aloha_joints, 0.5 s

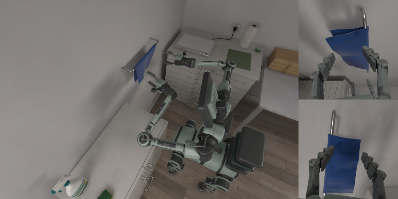R joints 133 90 -116 130 -144 51 -26, 599 -382 1095, 98 -8 -17, -17 2 -98, 79. L joints 77 15 -63 119 14 -85 152, 599 -108 1094, 91 -38 -18, 16 -6 98, 80. Torso joints 294. Camera 207 594 1901, 29 -52 -80, -88 -47 -1
[1.350, 0.257, -1.103, 2.073, 0.247, -1.476, 2.655, 0.69, 2.315, 1.573, -2.017, 2.272, -2.522, 0.897, -0.446, 0.68, 0.294]

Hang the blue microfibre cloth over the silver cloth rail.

[1.363, 0.254, -1.087, 2.268, 0.269, -1.685, 2.693, 0.80, 2.348, 1.809, -1.901, 2.403, -2.344, 0.943, -0.680, 0.80, 0.293]
